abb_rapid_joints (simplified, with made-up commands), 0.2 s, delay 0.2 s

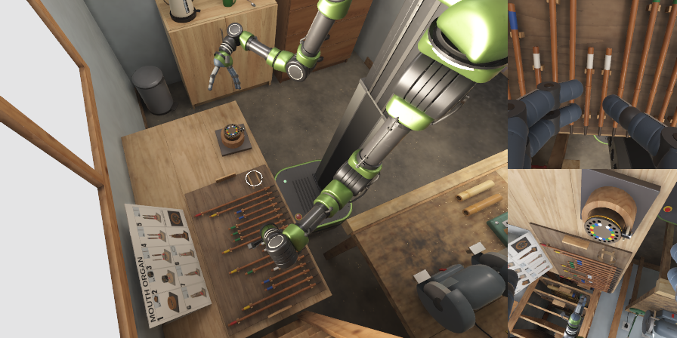R joints 51 5 91 72 -93 132, 449 -388 1004, 18 65 -73, -91 -17 -38, 126, tips 0 -75 146, 12 74 147, -12 74 147. L joints 27 5 90 39 -108 76, 455 340 910, -1 0 -100, 9 -100 0, 17, tips 0 18 145, 12 -16 147, -12 -16 147. Torso joints 767. Base. Camera 559 502 1911, -12 -43 -90, -96 28 0
T_ROB_R: MoveAbsJ [51.3,5.4,91.1,71.9,-93.5,131.9], v10, fine, tool0;
T_ROB_R: g_MoveTo 126.1;
T_ROB_R: Set_thumb [0.0,-74.9,145.6];
T_ROB_R: Set_index [11.5,73.6,146.7];
T_ROB_R: Set_middle [-11.5,73.6,146.7];
T_ROB_L: MoveAbsJ [27.3,5.0,90.4,38.7,-108.4,76.2], v10, fine, tool0;
T_ROB_L: g_MoveTo 16.9;
T_ROB_L: Set_thumb [0.0,17.6,145.1];
T_ROB_L: Set_index [11.5,-16.4,146.7];
T_ROB_L: Set_middle [-11.5,-16.4,146.7];
Set_torso [767.5];
Set_base [0.0,0.0,0.0];

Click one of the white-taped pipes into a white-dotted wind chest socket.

T_ROB_R: MoveAbsJ [51.2,5.4,90.8,71.9,-93.3,131.6], v150, fine, tool0;
T_ROB_L: MoveAbsJ [27.3,5.0,90.1,38.7,-108.2,75.9], v150, fine, tool0;
T_ROB_L: g_MoveTo 17.1;
T_ROB_L: Set_thumb [0.0,17.8,145.2];
T_ROB_L: Set_index [11.5,-16.8,146.8];
T_ROB_L: Set_middle [-11.5,-16.8,146.8];
Set_torso [725.5];
Set_base [-0.1,0.0,0.0];
